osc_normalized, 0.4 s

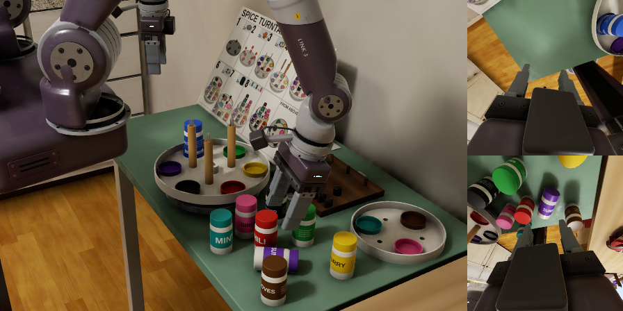R 310 -378 126, -20 18 -96, -27 -95 -12, 55. L 410 196 201, 1 0 -100, -67 -74 0, 60. Base. Camera -275 -1000 704, 53 69 -48, 79 -61 0

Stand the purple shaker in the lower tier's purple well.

[0.022, -0.026, -0.194, -0.009, 0.177, -0.404, -0.17, 0.000, 0.000, 0.000, 0.000, 0.000, 0.000, -0.27, 0.000, 0.000, 0.000]
